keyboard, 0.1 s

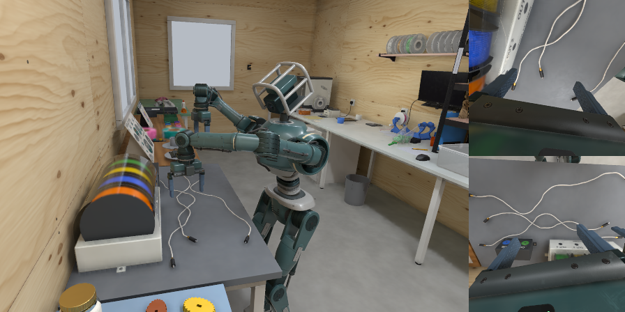R -144 337 1308, 0 100 0, 50 0 -87, 110. L -169 486 1020, 1 100 -5, 87 1 49, 110. Base. Camera 664, 1 31 95, 100 -3 0

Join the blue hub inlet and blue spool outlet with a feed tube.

L> d4 f8 s12 k3 l2
